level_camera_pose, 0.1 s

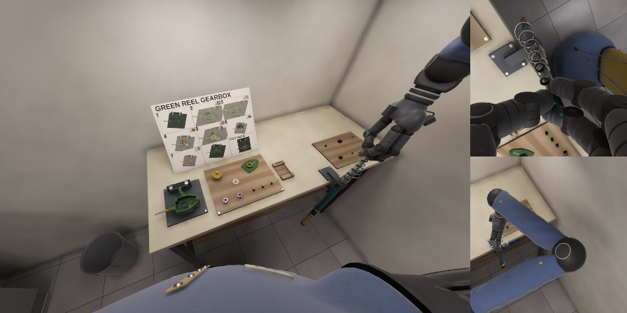R 443 390 355, -23 96 -18, -16 -22 -96, 0, tips 0 -5 173, 15 11 176, -15 3 174. Base. Camera 592, 0 75 66, 100 0 0
R611598339477596482484478404000t500500500i500500500m500500500 B500500500

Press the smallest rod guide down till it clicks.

R611598338476596483484479404000t500499500i500501500m500501500
